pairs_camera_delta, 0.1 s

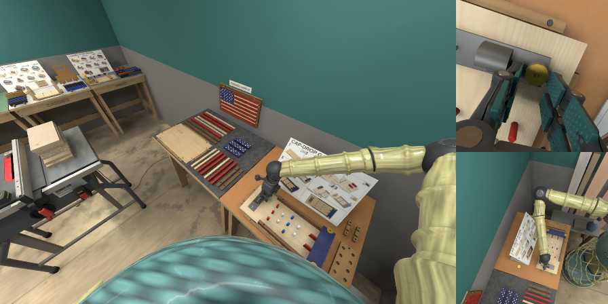R 217 243 861, 0 69 72, 69 -52 50, 34. Base. Camera 1685, 0 -69 -72

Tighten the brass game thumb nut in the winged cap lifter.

position x=+2 y=-3 z=+3 rotation rx=+0.0 ry=-12.9 rz=-13.3 | base forward=+0 left=+0 turn_left=+0.0
